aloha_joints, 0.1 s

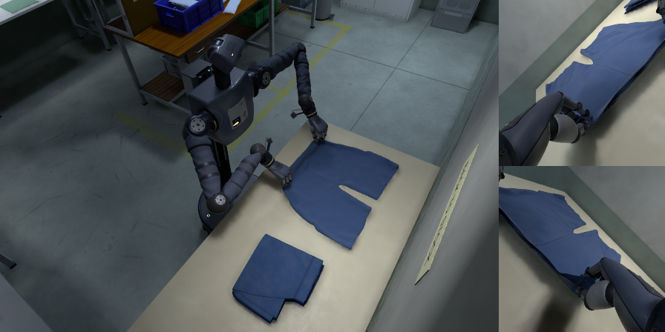R joints 60 34 -90 133 -161 88 -99, 405 -34 853, 8 3 -100, 96 28 9, 0, tips 16 48 121, 21 61 126, 4 57 125, -12 52 122, -28 54 109. L joints 14 88 -44 137 28 -43 60, 398 290 852, 8 -3 -100, -97 24 -9, 0, tips 20 -46 122, 31 -55 126, 4 -50 125, -13 -47 122, -27 -49 109. Torso joints 666. Base. Camera 932 -851 2147, -43 47 -77, 79 61 -7
[0.247, 1.529, -0.775, 2.390, 0.487, -0.746, 1.047, 0.00, 0.020, -0.046, 0.122, 0.031, -0.055, 0.126, 0.004, -0.050, 0.125, -0.013, -0.047, 0.122, -0.027, -0.049, 0.109, 1.056, 0.588, -1.577, 2.318, -2.811, 1.531, -1.722, 0.00, 0.016, 0.048, 0.121, 0.021, 0.061, 0.126, 0.004, 0.057, 0.125, -0.012, 0.052, 0.122, -0.028, 0.054, 0.109, 0.666, 0.000, 0.000, 0.000]

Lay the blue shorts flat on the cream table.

[0.238, 1.554, -0.779, 2.409, 0.459, -0.736, 1.081, 0.00, 0.019, -0.070, 0.109, 0.020, -0.036, 0.118, 0.005, -0.044, 0.121, -0.013, -0.047, 0.122, -0.027, -0.049, 0.109, 1.054, 0.586, -1.581, 2.337, -2.821, 1.552, -1.715, 0.00, 0.019, 0.068, 0.110, 0.020, 0.041, 0.118, 0.005, 0.050, 0.121, -0.012, 0.053, 0.122, -0.028, 0.054, 0.109, 0.666, -0.019, 0.000, -0.001]
